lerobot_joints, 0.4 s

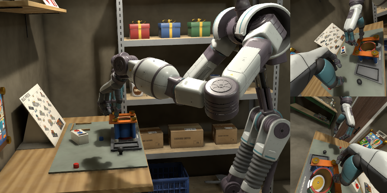R joints 44 20 -20 102 54 -91 -30, 676 -83 195, 2 2 -100, 44 90 3, 38, tips 21 29 153, 34 87 155, 9 87 154. L joints 64 46 -53 106 62 -66 7, 695 132 223, 1 -1 -100, -73 68 -1, 34, tips 21 -31 153, 34 -86 154, 9 -85 154. Torso joints 546. Base. Camera 656 1652 623, -7 -97 -22, -100 8 -3
{"right_j1.pos": 44.0, "right_j2.pos": 19.6, "right_j3.pos": -19.8, "right_j4.pos": 102.3, "right_j5.pos": 54.0, "right_j6.pos": -91.3, "right_j7.pos": -29.5, "right_grip.pos": 32, "right_thumb_x.pos": 21.0, "right_thumb_y.pos": 28.6, "right_thumb_z.pos": 153.1, "right_index_x.pos": 33.6, "right_index_y.pos": 86.9, "right_index_z.pos": 154.7, "right_middle_x.pos": 8.9, "right_middle_y.pos": 86.9, "right_middle_z.pos": 154.2, "left_j1.pos": 63.9, "left_j2.pos": 45.7, "left_j3.pos": -53.4, "left_j4.pos": 106.3, "left_j5.pos": 62.3, "left_j6.pos": -66.0, "left_j7.pos": 7.0, "left_grip.pos": 28, "left_thumb_x.pos": 21.2, "left_thumb_y.pos": -31.0, "left_thumb_z.pos": 153.5, "left_index_x.pos": 34.0, "left_index_y.pos": -85.6, "left_index_z.pos": 154.4, "left_middle_x.pos": 9.0, "left_middle_y.pos": -85.1, "left_middle_z.pos": 154.4, "t1.pos": 545.8, "forward.pos": 0.0, "left.pos": 0.0, "turn_left.pos": 0.0}

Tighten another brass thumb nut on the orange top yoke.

{"right_j1.pos": 44.2, "right_j2.pos": 16.1, "right_j3.pos": -23.3, "right_j4.pos": 96.7, "right_j5.pos": 54.4, "right_j6.pos": -88.3, "right_j7.pos": -36.6, "right_grip.pos": 32, "right_thumb_x.pos": 21.1, "right_thumb_y.pos": 28.4, "right_thumb_z.pos": 153.1, "right_index_x.pos": 33.6, "right_index_y.pos": 86.4, "right_index_z.pos": 154.7, "right_middle_x.pos": 8.9, "right_middle_y.pos": 86.5, "right_middle_z.pos": 154.2, "left_j1.pos": 62.1, "left_j2.pos": 48.5, "left_j3.pos": -51.3, "left_j4.pos": 106.4, "left_j5.pos": 53.6, "left_j6.pos": -67.9, "left_j7.pos": 21.6, "left_grip.pos": 29, "left_thumb_x.pos": 21.4, "left_thumb_y.pos": -31.1, "left_thumb_z.pos": 153.5, "left_index_x.pos": 34.1, "left_index_y.pos": -85.6, "left_index_z.pos": 154.4, "left_middle_x.pos": 9.1, "left_middle_y.pos": -85.0, "left_middle_z.pos": 154.4, "t1.pos": 545.5, "forward.pos": -0.1, "left.pos": 0.0, "turn_left.pos": 0.0}
